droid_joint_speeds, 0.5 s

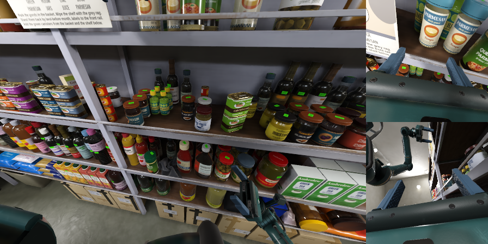R joints -1 24 -24 86 -13 81 -122, 357 -116 1046, 12 65 75, 99 -17 -1, 100. L joints 131 47 -73 109 67 -95 -119, 467 211 1517, 94 8 -33, 8 -100 1, 87. Torso joints 493. Base. Head 10 35. Camera 116 15 1438, 81 14 -57, 17 -98 0

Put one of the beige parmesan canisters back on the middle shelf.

[0.00, 0.00, 0.00, 0.00, 0.00, 0.00, 0.00, 0.09, 0.02, -0.31, -0.15, -0.58, -0.26, 0.19, -0.16, 0.21, 0.000, 0.000, 0.000, 0.000, 0.00, 0.00]
